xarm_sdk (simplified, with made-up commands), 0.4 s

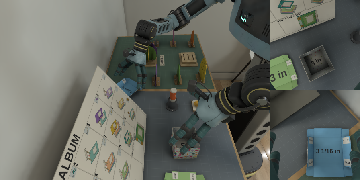R 548 -112 91, 48 33 -82, 57 -82 0, 112, tips 19 -69 129, 19 69 129, -19 69 129, -19 -69 129. L 439 199 173, 44 -37 -82, -65 -76 0, 112, tips 19 94 113, 19 -93 114, -19 -93 114, -19 93 114. Base. Camera 612 460 600, -10 -70 -71, -97 22 -8
right.set_servo_cartesian([547.9, -112.3, 91.5, 179.8, -35.2, 34.8])
right.set_gripper_position(850)
right.move_thumb(18.6, -68.7, 129.5)
right.move_index(18.6, 69.1, 129.2)
right.move_middle(-18.6, 68.6, 129.4)
right.move_ring(-18.6, -69.2, 129.2)
left.set_servo_cartesian([438.8, 199.2, 172.6, -179.7, -35.0, -40.7])
left.set_gripper_position(850)
left.move_thumb(18.6, 94.5, 112.8)
left.move_index(18.6, -93.4, 113.6)
left.move_middle(-18.6, -93.4, 113.6)
left.move_ring(-18.6, 93.3, 113.6)
base.move(0.0, 0.0, 0.0)

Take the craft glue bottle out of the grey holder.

right.set_servo_cartesian([474.3, -43.6, 135.3, 180.3, -34.8, 33.6])
right.move_thumb(18.6, -68.9, 129.4)
right.move_index(18.6, 68.8, 129.1)
right.move_middle(-18.6, 68.9, 129.3)
right.move_ring(-18.6, -69.0, 129.0)
left.set_servo_cartesian([438.8, 199.4, 172.8, -179.7, -35.0, -40.6])
left.move_thumb(18.6, 94.3, 113.0)
left.move_index(18.6, -93.9, 113.2)
left.move_middle(-18.6, -93.9, 113.2)
left.move_ring(-18.6, 93.8, 113.2)
base.move(0.0, 0.2, 0.0)
